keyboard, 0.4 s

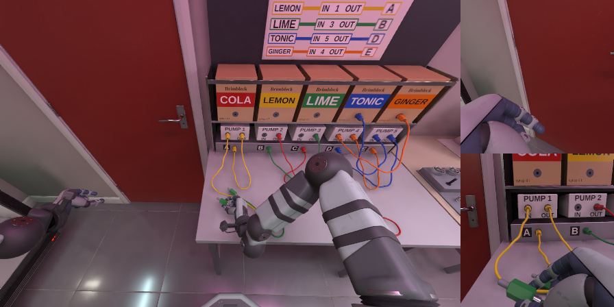R -15 601 326, -66 58 47, 45 -20 87, 5, tips 14 26 104, 13 52 106, 6 37 55, -8 34 50. L -408 459 268, 37 77 53, 82 0 -57, 16, tips 13 -19 104, 13 -60 105, 6 -36 63, -8 -34 55. Base. Head 0 45. Camera 647, 0 71 71, 100 0 0

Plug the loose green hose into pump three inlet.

R> r1 x5 thumb 0 -3 1 index -1 3 1 middle 0 1 -2 ring 0 1 -3
